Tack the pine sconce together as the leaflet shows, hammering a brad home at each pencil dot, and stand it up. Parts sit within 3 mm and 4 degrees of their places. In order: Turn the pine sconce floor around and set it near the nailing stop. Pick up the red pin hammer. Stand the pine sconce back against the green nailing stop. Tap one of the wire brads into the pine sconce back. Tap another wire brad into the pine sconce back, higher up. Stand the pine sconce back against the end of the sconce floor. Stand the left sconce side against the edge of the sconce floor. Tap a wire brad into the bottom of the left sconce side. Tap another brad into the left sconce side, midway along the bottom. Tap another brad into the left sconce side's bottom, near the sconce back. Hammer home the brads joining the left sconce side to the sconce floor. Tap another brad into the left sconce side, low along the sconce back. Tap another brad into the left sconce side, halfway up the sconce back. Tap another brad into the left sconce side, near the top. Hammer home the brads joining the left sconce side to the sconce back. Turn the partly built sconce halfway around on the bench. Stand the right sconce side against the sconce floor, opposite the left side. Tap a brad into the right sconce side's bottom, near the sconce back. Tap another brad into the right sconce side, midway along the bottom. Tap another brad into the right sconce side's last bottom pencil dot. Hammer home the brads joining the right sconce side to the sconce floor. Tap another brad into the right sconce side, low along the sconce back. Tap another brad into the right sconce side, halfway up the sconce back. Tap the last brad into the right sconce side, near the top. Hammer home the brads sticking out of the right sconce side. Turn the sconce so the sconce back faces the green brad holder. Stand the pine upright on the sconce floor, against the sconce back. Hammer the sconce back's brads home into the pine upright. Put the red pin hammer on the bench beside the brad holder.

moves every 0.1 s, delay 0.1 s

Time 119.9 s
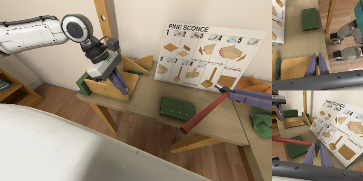C552 R589571301451549572583500556020e626530178 L488584312541591488471500404010e387530303 E520552

hold
L494502502500500500520
L495502502
hold
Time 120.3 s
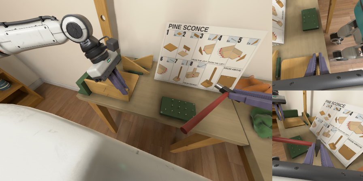C552 R589571301451549572583500556020e626530178 L488584312541590488471500404010e387530303 E520552

hold
hold
L501499499
hold
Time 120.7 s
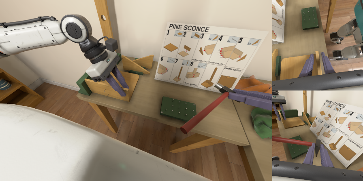C552 R590570301451550572583500556020e627530178 L487584313541591488471500404030e387530302 E520552

hold
L494486502
L488473505500500501500
L488472512501500502500
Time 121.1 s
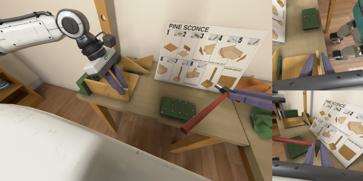C552 R590570301451550572583500556020e627530178 L485580313540591488471500404030e386530301 E520552

L491478522501500504500
L497487538502500508500
L501495552503500512503e535486527
L503499559504500514500e542484528
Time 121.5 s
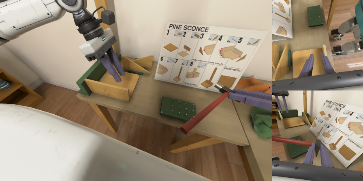C552 R590570301451550572583500556020e627530178 L482572326532594490471500404030e390526305 E520552

L503498560505500514500e544486525
L502498559505500513500e546488522
L502498559505500513500e548488518
L503500556505500512500e549490515
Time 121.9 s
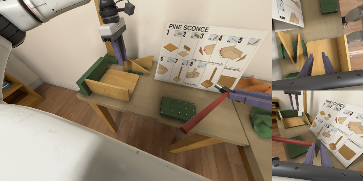C552 R590570301451550572583500556020e627530178 L483571352513599495471498404033e409520316 E520552

L504503550505500510500e546493511
L505510540504500507500
L505515530
L503511517
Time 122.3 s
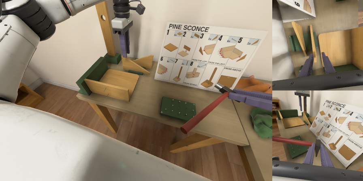C552 R590570301451550572583500556020e627530178 L485573372500600498470498404033e430518321 E520552

hold
L500501501
hold
hold
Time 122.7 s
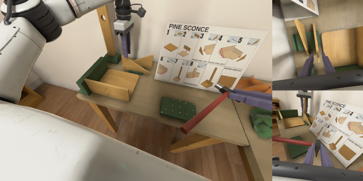C552 R590570301451550572583500556020e627530178 L486575375500600500470500404033e433519322 E520552

hold
L500510500
L500520499
L500524499
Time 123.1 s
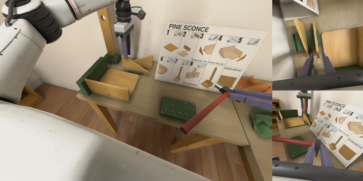C552 R590570301451550572583500556020e627530178 L486578375500600500471500404033e433520322 E520552

L500522500
L499513500
hold
hold
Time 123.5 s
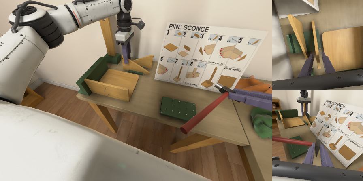C552 R590570301451550572583500556020e627530178 L485586374500600500471500404033e431524323 E520552

L500499500500500500467
hold
hold
hold
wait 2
